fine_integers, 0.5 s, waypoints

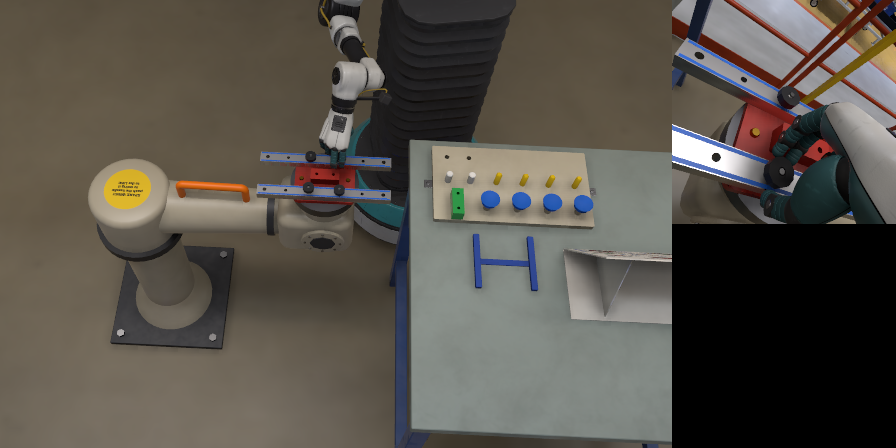R 400 -355 911, 0 -1 -100, 93 -37 0, 33, tips 16 23 124, 24 71 125, 6 71 125, -10 42 59, -21 39 55. Base. Camera 1456 -541 2524, -47 8 -88, 13 99 2
40003,-35523,91120,26009,17555,-106,3276,1611,2318,12416,2360,7100,12535,585,7088,12507,-973,4197,5931,-2129,3887,5458,0,0,0

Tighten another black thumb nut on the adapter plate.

39940,-35577,91255,14946,27646,-1,3316,1590,2327,12417,2365,7059,12518,584,7061,12502,-967,4171,6253,-2133,3884,5731,2,4,4
